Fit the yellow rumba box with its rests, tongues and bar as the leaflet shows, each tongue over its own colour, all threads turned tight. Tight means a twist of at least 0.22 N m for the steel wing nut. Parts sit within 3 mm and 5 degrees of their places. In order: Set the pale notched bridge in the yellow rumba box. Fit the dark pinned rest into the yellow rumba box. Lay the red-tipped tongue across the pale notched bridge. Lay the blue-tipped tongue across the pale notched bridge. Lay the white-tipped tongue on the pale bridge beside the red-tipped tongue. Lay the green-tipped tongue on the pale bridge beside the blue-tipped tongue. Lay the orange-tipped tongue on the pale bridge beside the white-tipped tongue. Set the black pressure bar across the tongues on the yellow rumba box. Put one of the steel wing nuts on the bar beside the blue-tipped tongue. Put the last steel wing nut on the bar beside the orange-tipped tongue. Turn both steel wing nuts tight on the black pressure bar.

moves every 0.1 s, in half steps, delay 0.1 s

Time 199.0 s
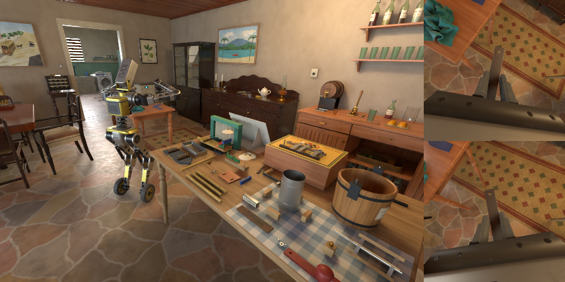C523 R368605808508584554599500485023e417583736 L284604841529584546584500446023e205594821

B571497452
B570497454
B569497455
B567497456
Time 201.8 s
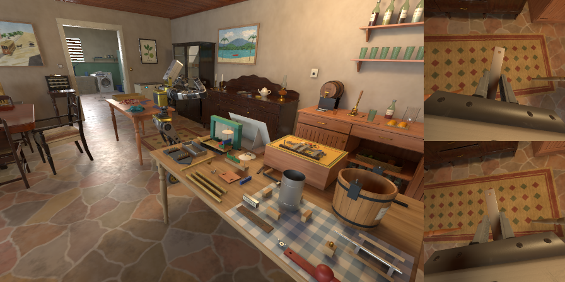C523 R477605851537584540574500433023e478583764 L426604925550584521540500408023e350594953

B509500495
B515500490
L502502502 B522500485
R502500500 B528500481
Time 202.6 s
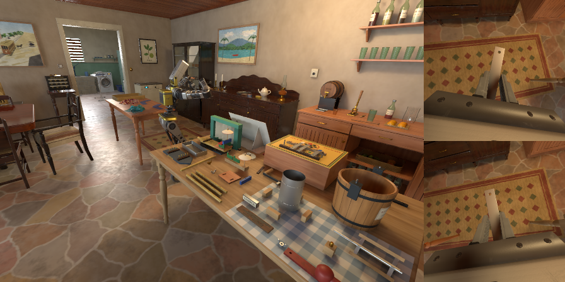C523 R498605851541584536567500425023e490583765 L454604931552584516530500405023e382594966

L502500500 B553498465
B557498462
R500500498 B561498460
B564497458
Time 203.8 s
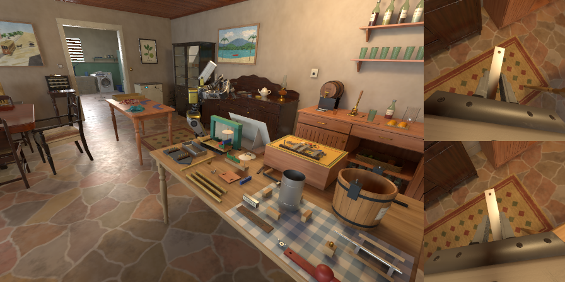C523 R576605833552584517532500405023e534583757 L567604923554584495491500400023e514594984

R500500498 B571497454
B569498455
B566498456
B563497458
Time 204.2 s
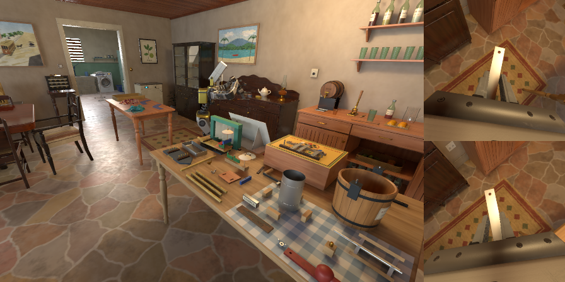C523 R601605820554584510519500402023e549583750 L604604910553584487477500403023e560594978

B560497460
B556498463
B552499465
B547499468
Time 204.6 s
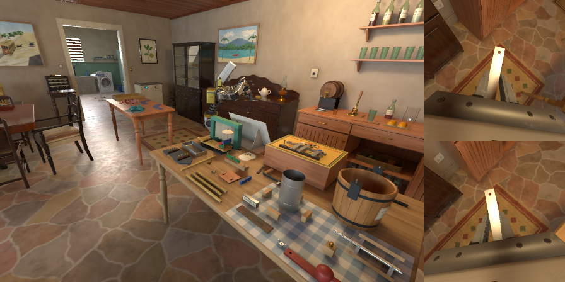C523 R619605806555584504507500400023e560583743 L633604896551584481466500406023e597594968

B542499472
B537499476
B532499479
B527499482
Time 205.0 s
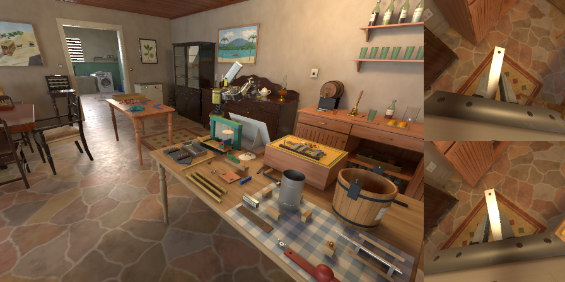C523 R631605796555584499500500400023e567583738 L652604884549584477459500409023e621594959

R500500502 L498500502 B521500486
B514500491
B507500495
B503500498
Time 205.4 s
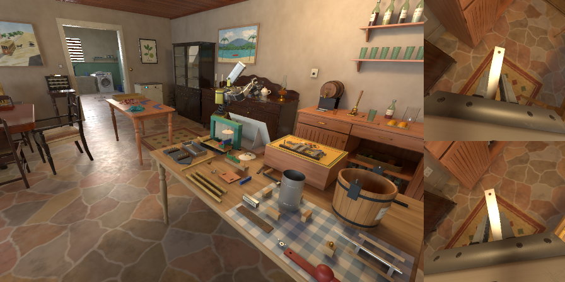C523 R636605792555584498496500400023e570583735 L659604879548584476456500410023e630594955

B503500498
B507500496
B512500494
B516500491
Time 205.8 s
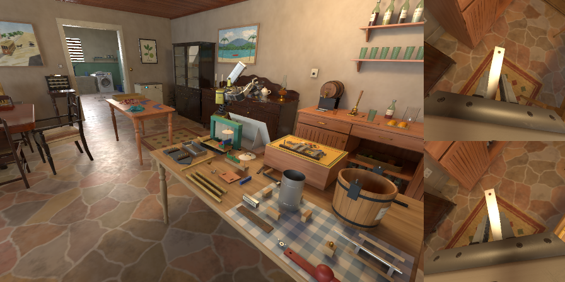C523 R637605790555584497495500400023e571583734 L661604877548584475455500411023e634594953

B520500488
B524500486
B528500484
B532499482
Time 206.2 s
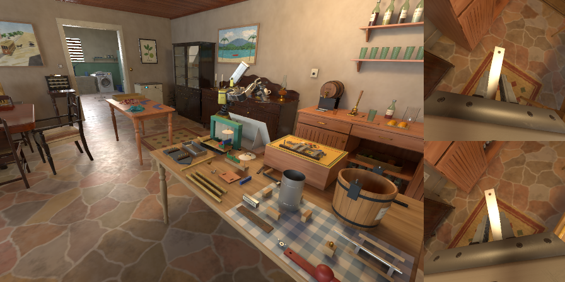C523 R644605784555584495491500400023e575583731 L672604870547584473451500413023e648594947

B536499480
R500500498 L500500498 B539499478
B543499475
B546499473
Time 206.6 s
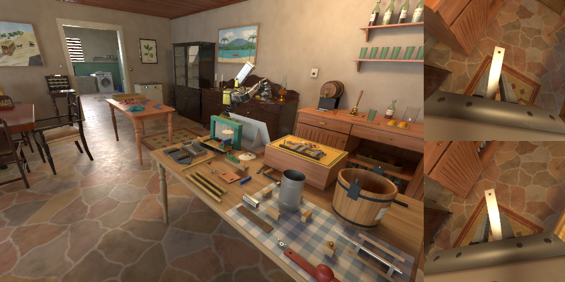C523 R655605773554584491485500401023e583583724 L688604857545584470446500416023e670594935

B549499471
B552499470
B556498468
B559498467
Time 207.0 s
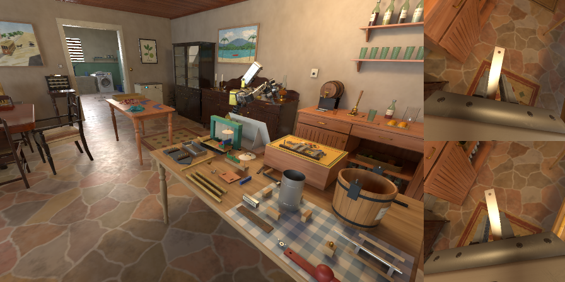C523 R668605757553584486476500403023e592583715 L709604837542584466438500421023e698594917

L502500498 B561498465
B563498464
B565498462
R500500498 B567498461
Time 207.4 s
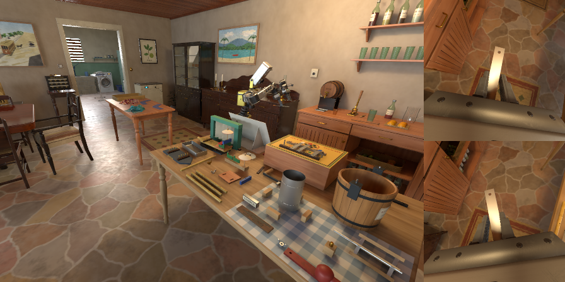C523 R682605736551584481465500406023e602583703 L732604811538584462430500429023e729594891

B569497460
B571497459
B573497459
B574497458
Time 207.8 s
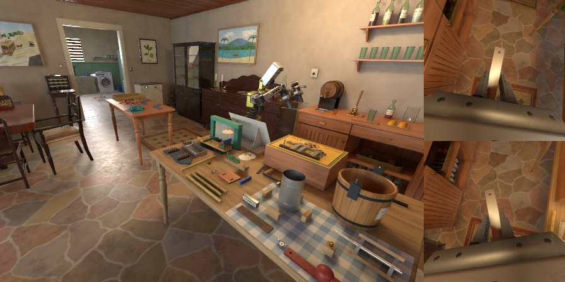C523 R695605710548584474454500411023e611583687 L754604779533584457422500438023e761594859

B574497457
B574497457
B575497457
B575497457
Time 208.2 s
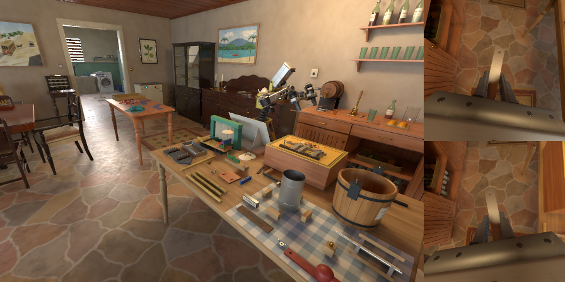C523 R705605682545584468442500418023e619583670 L772604742528584453414500449023e790594821

B575497457
L498498500 B575497457
B575497457
B574497457
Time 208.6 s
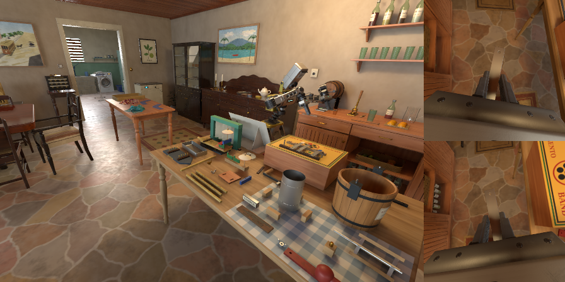C523 R711605652540584463432500426023e625583652 L786604703521584450408500460023e814594779

B573497458
B571498459
B570498460
B568498461
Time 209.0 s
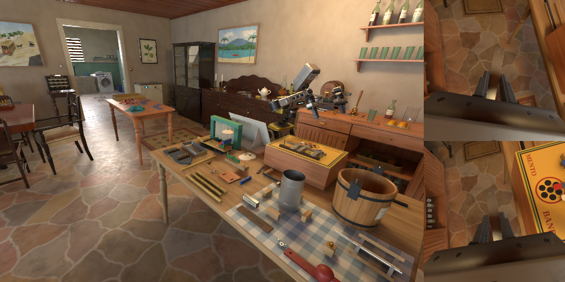C523 R714605623535584458424500436023e628583634 L794604665515584448404500472023e832594736

B566497462
B564497463
B562498464
B560499465
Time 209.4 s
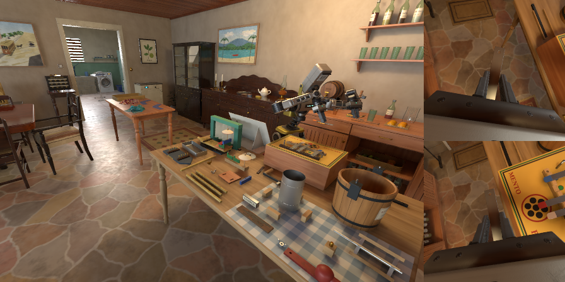C523 R713605597530584454417500445023e628583618 L797604629509584447401500483023e842594696

B557498467
B554498469
B551499471
B548499473
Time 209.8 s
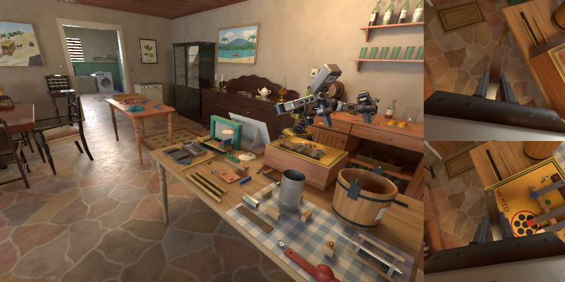C523 R709605575525584452412500453023e628583604 L797604599503584446400500493023e848594661

B544499475
B541499476
B537499478
B533499481
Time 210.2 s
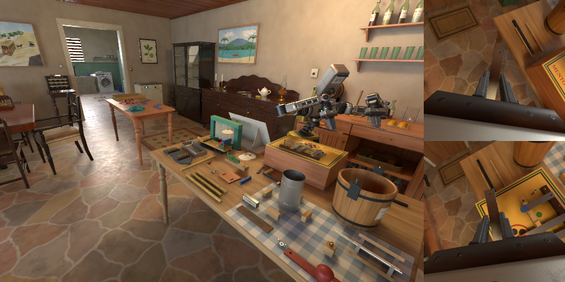C523 R706605559522584450409500460023e626583594 L794604576499584446400500500023e850594634

B530500483
R500500502 L500500502 B526500485
R502500500 B522500487
B517500490
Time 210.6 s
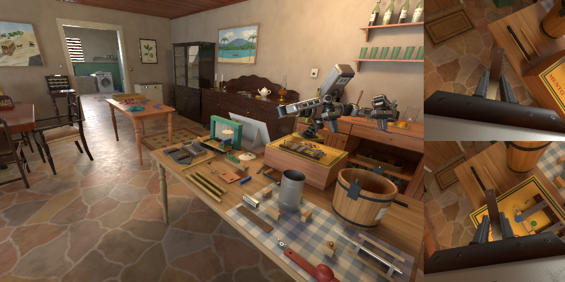C523 R703605549519584449407500464023e625583587 L792604562497584446400500505023e851594617

L500498502 B513500492
B509500495
B505500497
hold
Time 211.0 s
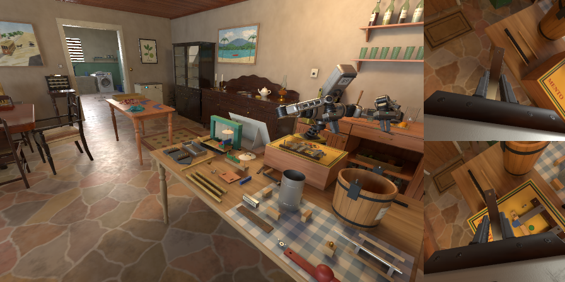C523 R702605545519584449406500466023e624583585 L791604556496584446400500507023e851594611

hold
hold
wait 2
B500500495
B500500485
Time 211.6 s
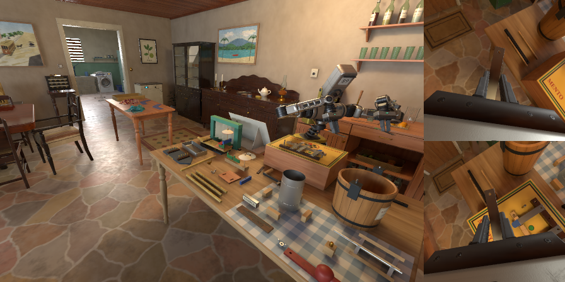C523 R701605545518584448406500466023e624583585 L791604557496584446400500507023e850594611

B500500473
R498500500 B500500462
L498500498 B500500452
R498500500 B500500444
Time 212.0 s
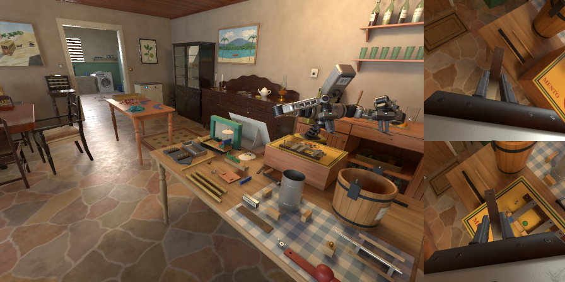C523 R691605548514584447403500474023e617583597 L782604552491584446401500516023e845594598

R498500500 B500500436
B500500430
B500500425
L498498500 B500500423
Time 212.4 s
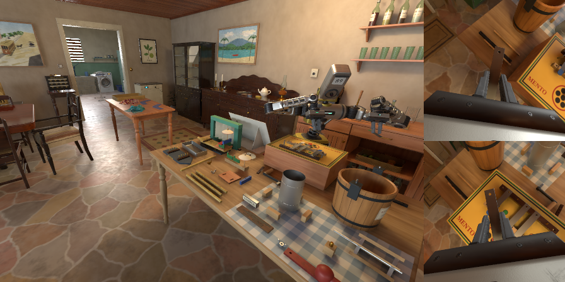C523 R671605559503584445400500494023e607583623 L760604543481584449406500535023e830594576

B500500422
B500500423
B500500425
B500500429
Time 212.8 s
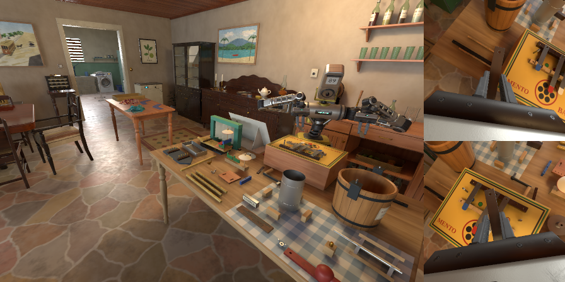C523 R649605575490584446402500518023e603583653 L732604540469584455417500556023e808594555

B500500436
B500500443
L502500500 B500500452
B500500462
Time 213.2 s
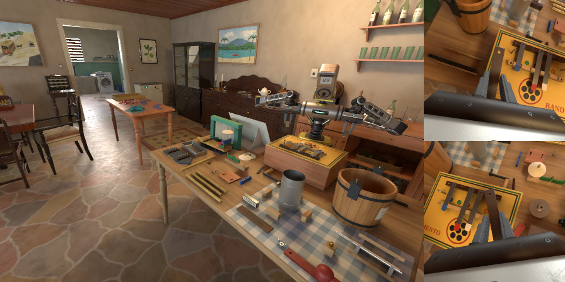C523 R636605592480584449407500536023e604583675 L710604542461584462429500571023e789594543

L502500500 B500500472
B500500483
R502500498 L504500499
hold
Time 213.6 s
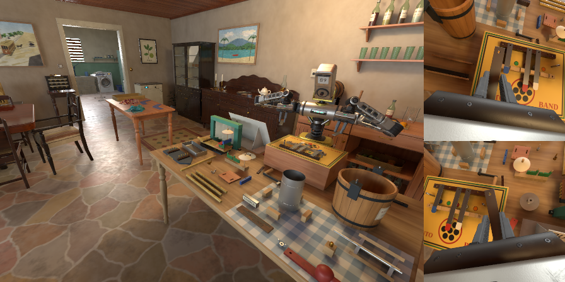C523 R631605600476584451410500543023e606583682 L702604544459584465435500576023e783594540

hold
hold
L488506502
L472516501
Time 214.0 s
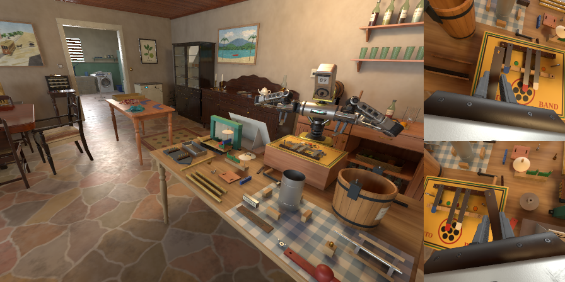C523 R631605599476584451410500543023e605583682 L703604544459584465435500576023e783595540

L446530504502500498500
L426542505
L414548505502500498500
L408552506502500498500
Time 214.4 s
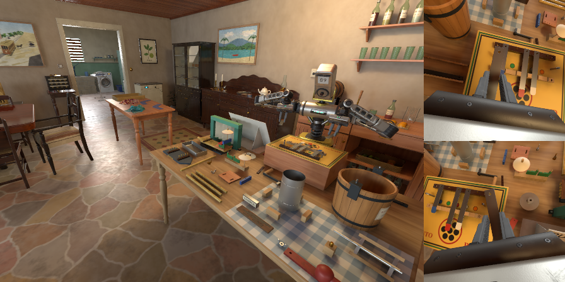C523 R631605599476584451410500543023e605583682 L690612544460585466435500576023e769598538

L406552507502500498500
L412552506502498498500
L432558506
L456562504
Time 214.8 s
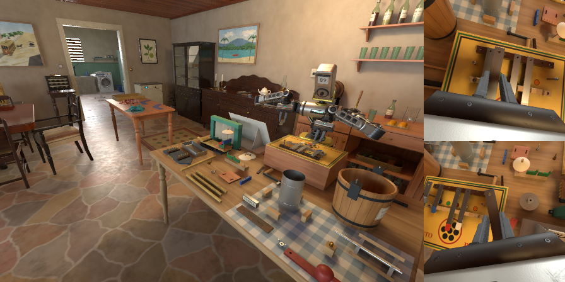C523 R631605599476584451410500543023e605583682 L670623546463587467434500575023e753602540

L480552500
L494536499
L500518500
hold
